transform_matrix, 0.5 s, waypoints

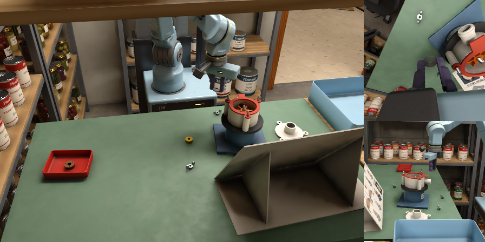R 496 97 159, 0 -1 -100, 61 79 -1, 23. Base. Camera 1390 -173 721, -78 14 -61, 17 98 1
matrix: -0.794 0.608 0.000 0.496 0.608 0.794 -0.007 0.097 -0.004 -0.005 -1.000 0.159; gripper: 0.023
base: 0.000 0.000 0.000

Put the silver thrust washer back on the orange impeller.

matrix: -0.783 0.622 -0.003 0.558 0.622 0.783 -0.008 0.139 -0.003 -0.008 -1.000 0.184; gripper: 0.000
